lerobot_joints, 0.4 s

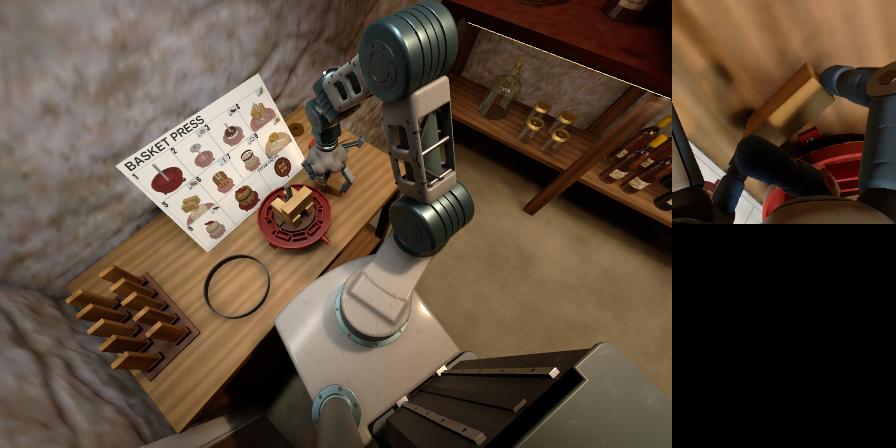R joints 67 -73 23 123 0 34 -117, 449 -121 46, 0 0 -100, -54 84 0, 84, tips 0 -126 136, 53 0 158, 0 -23 98, -50 0 157. Torso joints 585. Base. Camera -5 129 738, 40 -25 -88, -52 -85 0
{"j1.pos": 67.1, "j2.pos": -72.7, "j3.pos": 22.9, "j4.pos": 122.7, "j5.pos": 0.0, "j6.pos": 34.4, "j7.pos": -117.4, "grip.pos": 52, "thumb_x.pos": 0.0, "thumb_y.pos": -126.4, "thumb_z.pos": 135.7, "index_x.pos": 52.8, "index_y.pos": 0.0, "index_z.pos": 157.6, "middle_x.pos": 0.0, "middle_y.pos": -23.3, "middle_z.pos": 98.2, "ring_x.pos": -49.9, "ring_y.pos": 0.0, "ring_z.pos": 157.4, "t1.pos": 585.0, "forward.pos": 0.0, "left.pos": 0.0, "turn_left.pos": 0.0}

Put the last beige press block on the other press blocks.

{"j1.pos": 59.9, "j2.pos": -69.1, "j3.pos": 12.3, "j4.pos": 117.7, "j5.pos": -0.3, "j6.pos": 50.7, "j7.pos": -84.0, "grip.pos": 53, "thumb_x.pos": 0.0, "thumb_y.pos": -125.7, "thumb_z.pos": 136.2, "index_x.pos": 43.7, "index_y.pos": 0.0, "index_z.pos": 156.5, "middle_x.pos": 0.0, "middle_y.pos": -23.7, "middle_z.pos": 98.7, "ring_x.pos": -39.5, "ring_y.pos": 0.0, "ring_z.pos": 155.6, "t1.pos": 585.0, "forward.pos": 0.0, "left.pos": 0.0, "turn_left.pos": 0.0}
